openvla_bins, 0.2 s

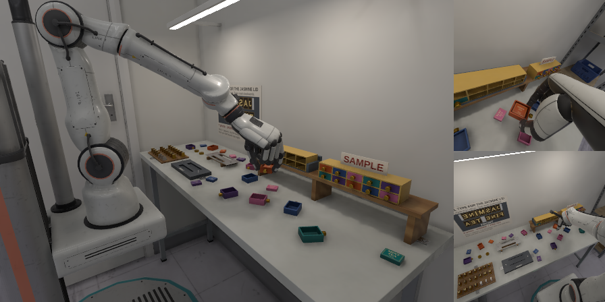R 129 50 845, 13 88 47, 91 8 -40, 19, tips 22 39 176, 22 95 178, 9 63 89, -14 60 80, -31 59 72. Base. Camera 405, -4 -96 -28

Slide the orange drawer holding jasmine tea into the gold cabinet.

130 125 138 129 157 136 6 128 128 128 128 128 128 128 128 128 128 128 128 128 128 128 128 128 128
